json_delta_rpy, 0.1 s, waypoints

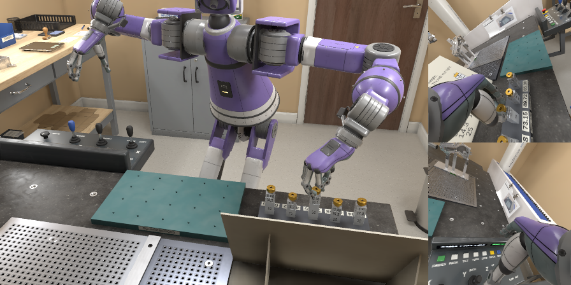R 350 -332 272, 0 0 -100, 95 -30 0, 96, tips 15 -12 123, 21 106 124, 4 106 125, -13 107 122. L 405 457 117, -1 0 -100, -78 62 1, 14, tips 15 -32 124, 24 -60 126, 5 -61 125, -10 -42 56. Camera 1225 640 695, -76 -44 -48, -50 87 -1

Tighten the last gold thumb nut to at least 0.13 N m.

{"right": {"position": {"x": 0.4, "y": 0.1, "z": -0.1}, "rotation": {"roll": 0.0, "pitch": 0.0, "yaw": 0.2}}, "left": {"position": {"x": 0.2, "y": -0.5, "z": 1.0}, "rotation": {"roll": 0.0, "pitch": 0.0, "yaw": -14.8}, "grip": 0.01, "thumb": {"thumb_x": 1.9, "thumb_y": -13.2, "thumb_z": -4.1}, "index": {"index_x": -1.7, "index_y": 7.4, "index_z": -2.6}, "middle": {"middle_x": 0.1, "middle_y": 5.0, "middle_z": -2.0}, "ring": {"ring_x": 0.0, "ring_y": 0.4, "ring_z": 0.7}}}
